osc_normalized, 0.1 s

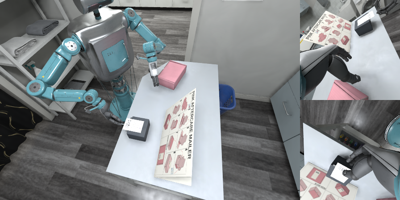R 517 -318 91, 95 25 -17, -17 -4 -99, 29, tips 15 24 124, 22 69 126, 4 68 125. L 474 40 126, -3 1 -100, -87 49 3, 65, tips 15 -7 125, 22 -87 125, 4 -87 125. Base. Camera 961 -436 833, -45 39 -81, 73 68 -8

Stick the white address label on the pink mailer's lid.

[0.009, 0.000, -0.030, 0.000, 0.000, 0.000, 0.37, 0.000, 0.000, 0.000, 0.000, 0.000, 0.000, 0.000, 0.000, 0.000, 0.000, 0.000, 0.000, 0.000, 0.000, 0.000, -0.36, 0.000, 0.000, 0.000, 0.000, 0.000, 0.000, 0.000, 0.000, 0.000, 0.000, 0.000, 0.000]
